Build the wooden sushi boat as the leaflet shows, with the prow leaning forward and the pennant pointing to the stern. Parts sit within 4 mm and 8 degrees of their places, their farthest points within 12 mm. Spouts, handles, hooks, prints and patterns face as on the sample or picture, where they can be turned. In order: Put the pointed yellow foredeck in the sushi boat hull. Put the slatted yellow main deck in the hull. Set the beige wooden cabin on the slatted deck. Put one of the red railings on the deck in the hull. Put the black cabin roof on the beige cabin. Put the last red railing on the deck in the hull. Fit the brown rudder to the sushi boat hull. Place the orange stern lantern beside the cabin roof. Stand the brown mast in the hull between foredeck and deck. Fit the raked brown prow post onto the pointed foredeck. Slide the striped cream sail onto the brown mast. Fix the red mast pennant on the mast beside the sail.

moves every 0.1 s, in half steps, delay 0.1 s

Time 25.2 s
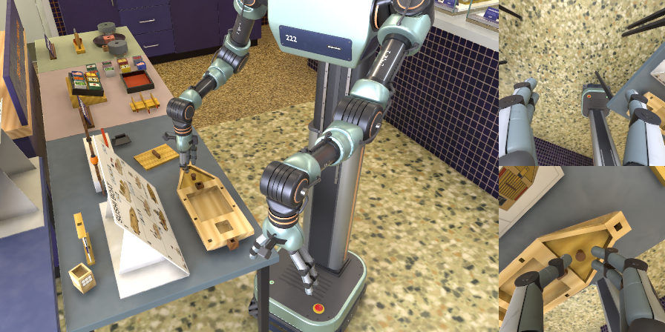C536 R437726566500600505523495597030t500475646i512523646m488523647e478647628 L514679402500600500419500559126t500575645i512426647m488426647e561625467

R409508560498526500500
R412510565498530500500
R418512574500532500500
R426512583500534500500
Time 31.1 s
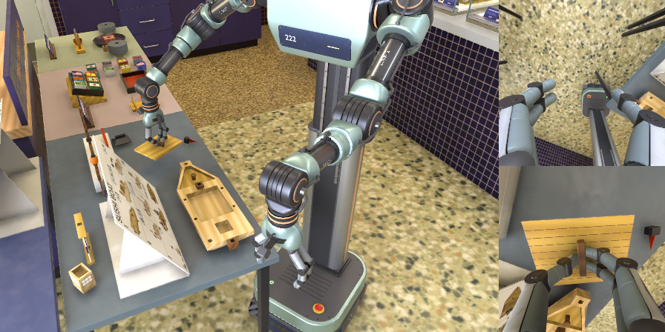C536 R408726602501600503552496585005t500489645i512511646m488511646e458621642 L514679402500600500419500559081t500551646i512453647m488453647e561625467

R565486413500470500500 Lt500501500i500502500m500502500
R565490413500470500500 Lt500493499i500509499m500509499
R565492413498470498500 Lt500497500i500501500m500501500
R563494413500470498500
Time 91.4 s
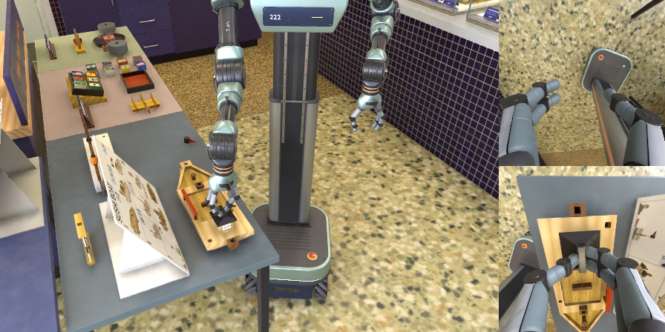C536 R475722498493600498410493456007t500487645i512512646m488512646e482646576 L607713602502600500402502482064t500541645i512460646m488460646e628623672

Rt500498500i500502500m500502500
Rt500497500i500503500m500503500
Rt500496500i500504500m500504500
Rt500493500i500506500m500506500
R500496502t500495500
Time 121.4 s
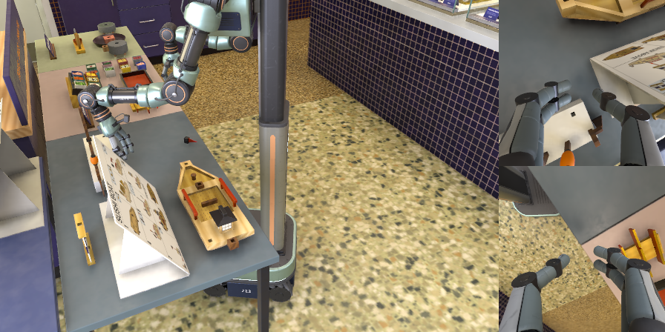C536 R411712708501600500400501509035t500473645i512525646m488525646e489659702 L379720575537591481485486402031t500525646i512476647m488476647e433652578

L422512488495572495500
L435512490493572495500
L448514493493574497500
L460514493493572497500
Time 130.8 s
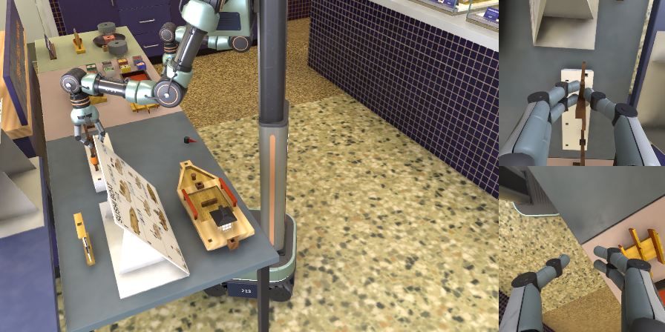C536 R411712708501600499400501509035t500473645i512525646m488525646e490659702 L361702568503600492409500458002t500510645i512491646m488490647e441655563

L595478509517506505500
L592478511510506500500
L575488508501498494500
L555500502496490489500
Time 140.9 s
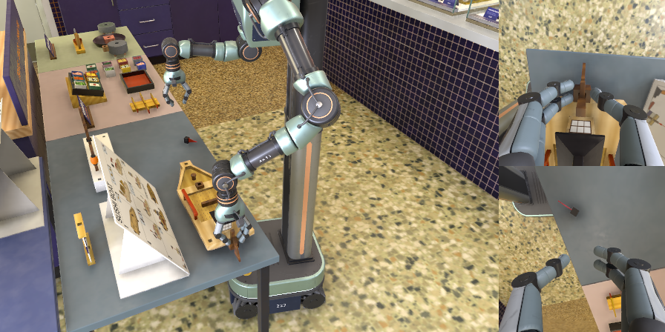C536 R420712661501600500402501482035t500473645i512525646m488525646e497659677 L484735480507600496409505458024t500521645i512480646m488480647e544633496

L500480502
L502466500
L504458501
L502452502
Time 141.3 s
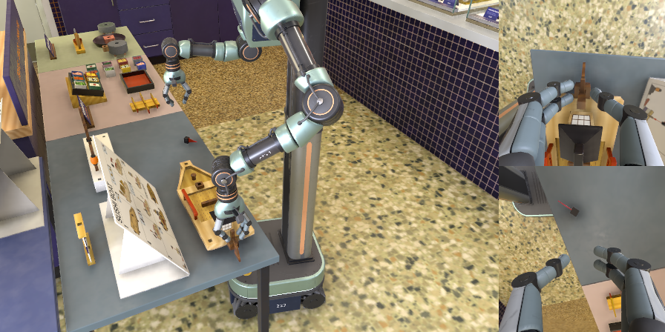C536 R420712661501600500402501482035t500473645i512525646m488525646e497659677 L484729479507600496409505458024t500521645i512480646m488480647e545627491

L500452502502496500500
L498452502502486502500
L495454505502472502500t500505500i500496500m500496499
L486454513501456504500t500513500i500487500m500488499
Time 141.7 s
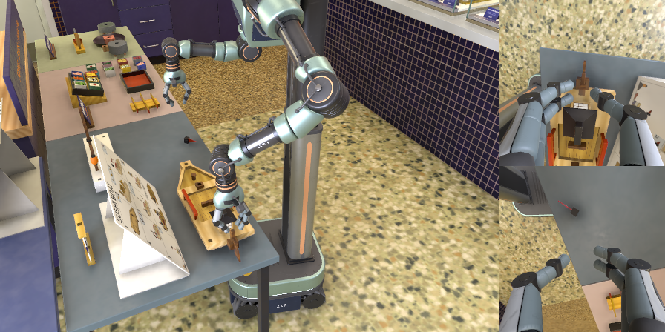C536 R420712661501600500402501482035t500473645i512525646m488525646e497659677 L483720480507600498414504449025t500522645i512480646m488479647e543614481

L472450524501444504500m500488500
L450450540501438504500t500509500
L434450549501436504500
L430458552501438506500i500498500m500498500
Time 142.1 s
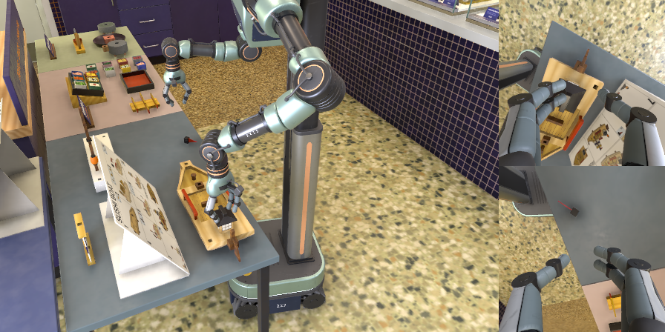C536 R419712661501600500402501482035t500473645i512525646m488525646e497659677 L474710487504600500442503418049t500534645i512468646m488468647e539610478

L436468551501444504500
L448482540499446504500
L463494529499450504500
L481502518498460502500
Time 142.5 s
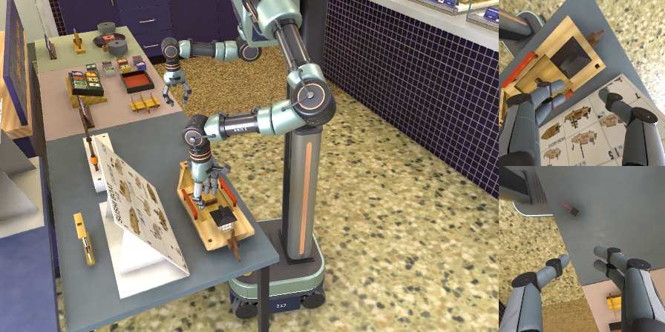C536 R419712661501600500402501482035t500473645i512525646m488525646e497659677 L462706495501600501478501402050t500534645i512467646m488467647e538626486

L494506509498472502500
L500506502498484502500
L502502502
hold
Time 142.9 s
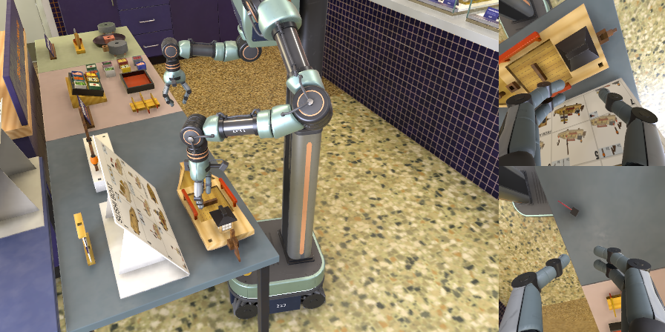C536 R420712661501600500402501482035t500473645i512525646m488525646e497659677 L461707496500600500492500400050t500534645i512467646m488467647e538629489

hold
B501499499
B507494490
B517484474
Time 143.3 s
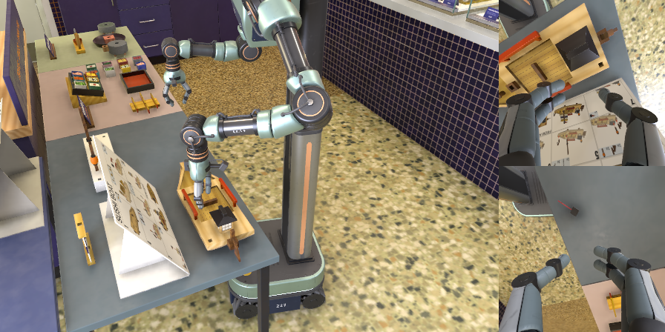C536 R420712662500600500401500483035t500473645i512525646m488525646e496659677 L460707497499600501491500400050t500534645i512467646m488467647e536629489

B529473457
B537465444
B541462440
B539462441
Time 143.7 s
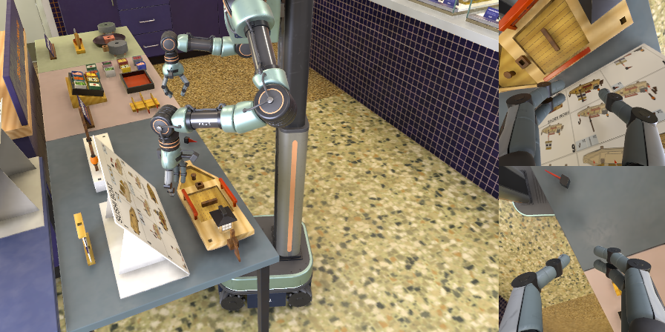C536 R412712688501600500400501498035t500473645i512525646m488525646e491659692 L428707519499600501476500403050t500534645i512467646m488467647e503630500

B533469451
B522479465
B510490483
hold
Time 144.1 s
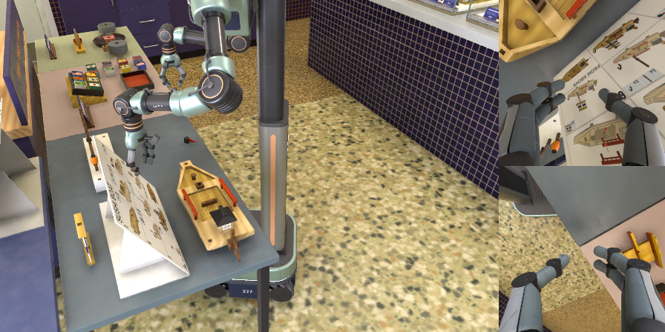C536 R409713709501600499400501508035t500473645i512525646m488525646e490659702 L406707539500600500466500406050t500534645i512467646m488467647e480628510

hold
hold
hold
hold
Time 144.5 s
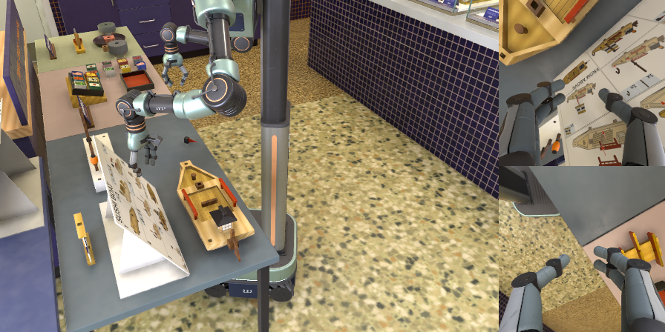C536 R411712706500600500400500508035t500473645i512525646m488525646e489659702 L408707536499600501466501406050t500534645i512467646m488467647e480629510

hold
hold
hold
hold
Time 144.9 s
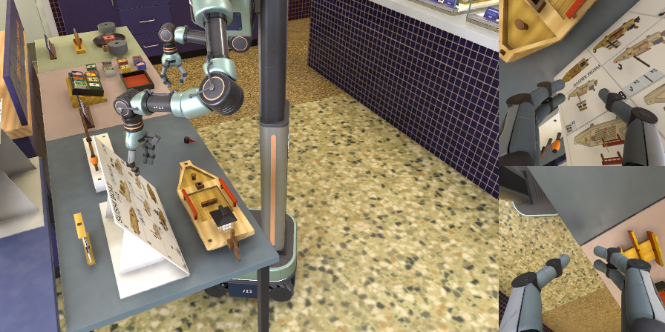C536 R410712707501600499400501508035t500473645i512525646m488525646e489659702 L407707537500600500466500406050t500534645i512467646m488467647e480629510

hold
L498498511500498500500
L492498524500496500500
L488500543500492500500
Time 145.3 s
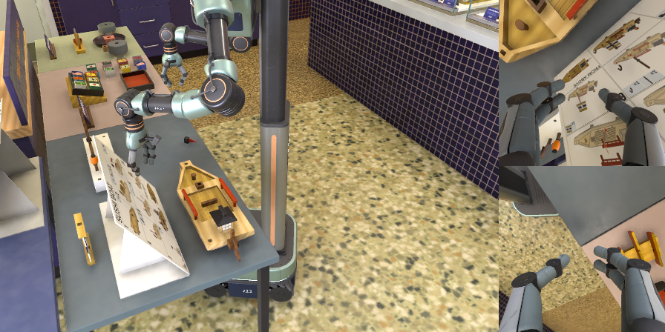C536 R410712707501600500400501508035t500473645i512525646m488525646e489659702 L407707538500600501467500406050t500534645i512467646m488467647e480632512

L482500558500488500500
L474502576500484500500
L466502590500480500500
L457502598500476500500
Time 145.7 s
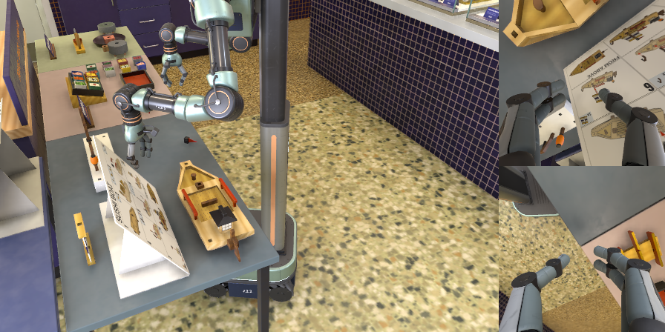C536 R410712707501600500400501508035t500473645i512525646m488525646e489660702 L402708553500600501478501403050t500534645i512467646m488467647e479649532

L449502597500472500500
L442504592500470500500
L436504581500468500500
L425502567500466500500
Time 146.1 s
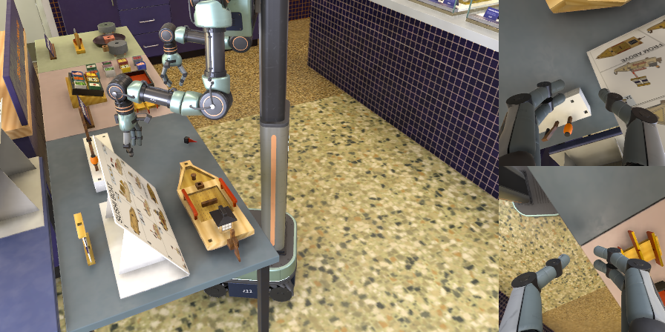C536 R410712707501600500400501508035t500473645i512525646m488525646e489659702 L389709572500600501499501400050t500534645i512467646m488467647e468660561

L414502553500464502500
L406504532500466502500
L403504514500470500500
L400504500500474502500
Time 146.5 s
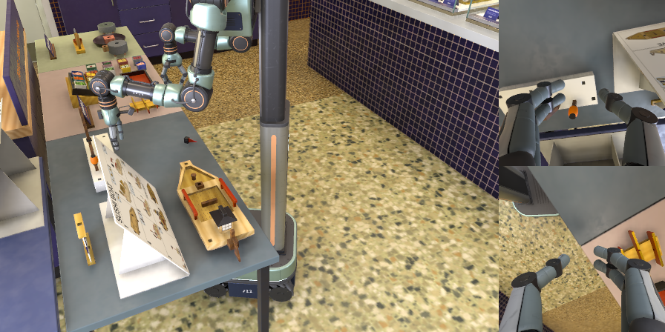C536 R410712707501600499400501508035t500473645i512525646m488525646e489659702 L370710580500600501523501403050t500534645i512467646m488467647e449658572

L400506496500478502500
L416512495500480502500
L435514498500478502500
L461514499500480502500
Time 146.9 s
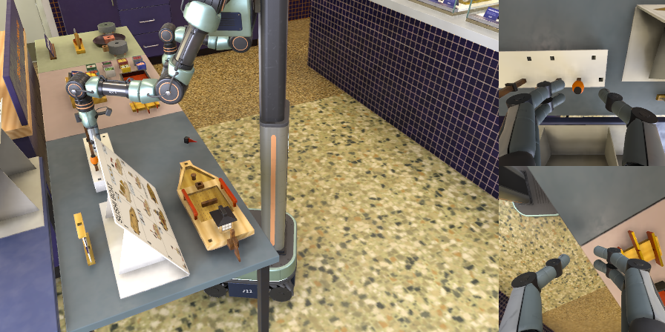C536 R410712707501600500400501508035t500473645i512525646m488525646e489659702 L352713580500600501538501408050t500534645i512467646m488467647e432650573

L484510499500486502500
L496506499500492502500
hold
hold
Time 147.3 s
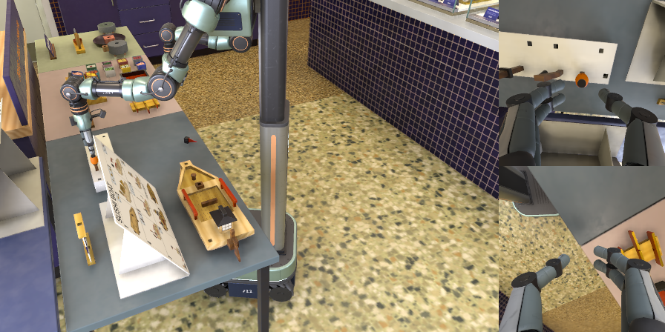C536 R410712707501600500400501508035t500473645i512525646m488525646e489659702 L349714580499600501545502411050t500534645i512467646m488467647e429649573

hold
L504506497500504500500
L504516497500506498500
L504532497
L502542500
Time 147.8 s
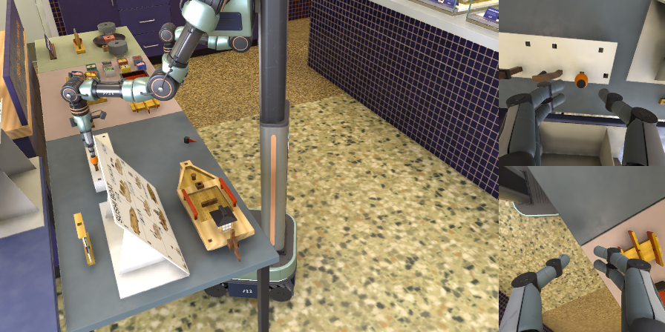C536 R410712707501600500400501508035t500473645i512525646m488525646e489659702 L349717579500600501542501409050t500534645i512467646m488467647e428648573

L502546500
L502540500t500497500i500503500m500503500
L502532500t500495499m500504499
L502520500t500497500m500503500
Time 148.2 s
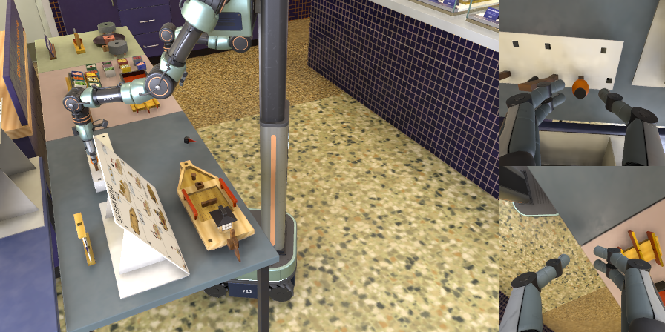C536 R410712707501600499400501508035t500473645i512525646m488525646e489659702 L349726579500600501542501409048t500533645i512468646m488468647e426647573

L502508500t500494499i500505499m500505499
L502500500t500501500i500501500m500500501
hold
Lt500494501i500507501m500507501
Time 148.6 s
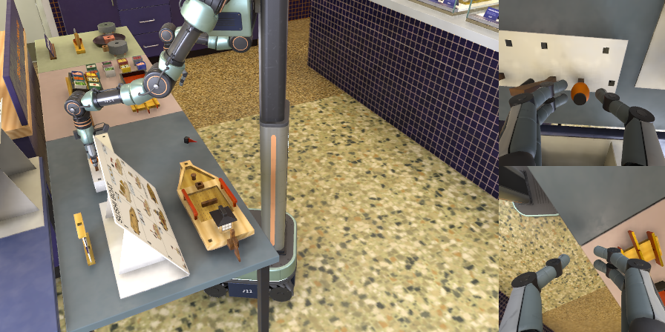C536 R410712707501600499400501508035t500473645i512525646m488525646e489659702 L349728579500600501542501409042t500530645i512471646m488471647e426647574

Lt500489501i500511501m500512500
Li500512500m500513499
Lt500495500i500504500m500502499
Lt500493498i500506498m500507498
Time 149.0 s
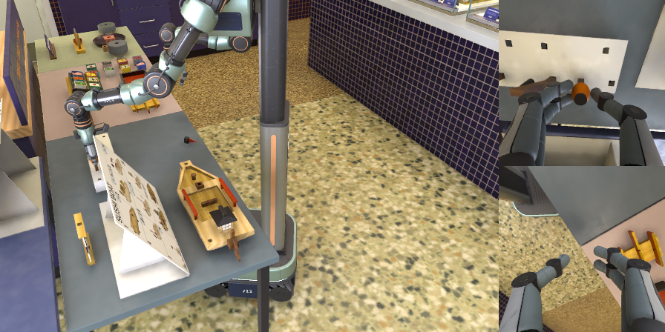C536 R410712707501600499400501508035t500473645i512525646m488525646e489659702 L349728579500600501542501409023t500521646i512481647m488481647e426647574

Lt500484494i500512496m500512496
Lt500477489i500519493m500520493
Lt500477489i500519493
Lt500477489m500518493
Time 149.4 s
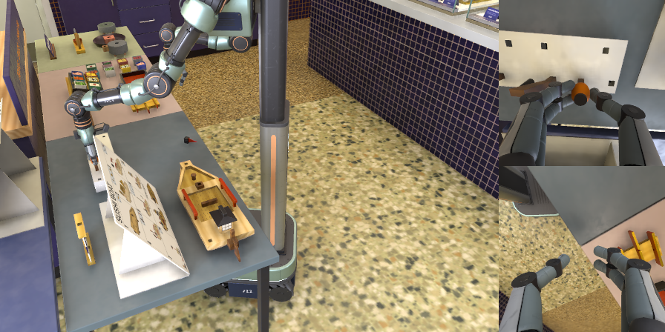C536 R410712707501600499400501508035t500473645i512525646m488525646e489659702 L349728579500600501542501409018t500518645i512482646m488483646e426647574

Lm500518493
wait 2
L502488500
L502478500
L502466500
L504458499500502500500
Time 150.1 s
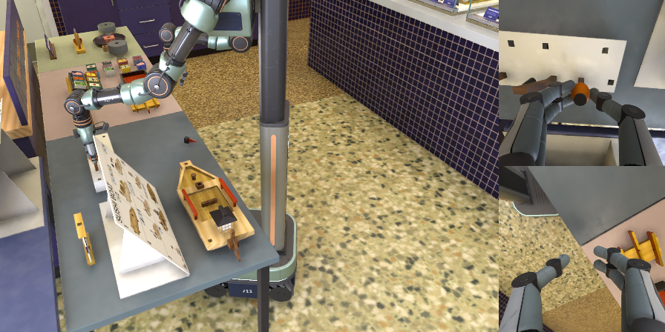C536 R410712707501600499400501508035t500473645i512525646m488525646e489659702 L349726579500600501542501409018t500518645i512482646m488483646e427648573

L510450498500510500500
L520448498500520500500
L540446499500526500500
L562446497500530500500
